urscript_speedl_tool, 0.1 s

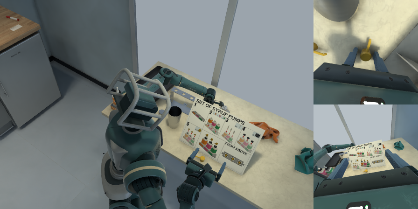R 231 976 598, 51 23 83, 84 3 -53, 110. L 341 1407 1184, -1 100 1, -35 0 -94, 47. Base. Camera 1420, 1 74 68, 100 -1 0

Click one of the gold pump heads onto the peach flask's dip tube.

speedl(in_tool([0.000, 0.000, 0.000, 0.00, 0.00, 0.00]), a=5) # right
rq_move(0) # right
speedl(in_tool([0.000, 0.000, 0.000, 0.00, 0.00, 0.00]), a=5) # left
rq_move(209) # left
set_base([0.000, 0.000, 0.00])
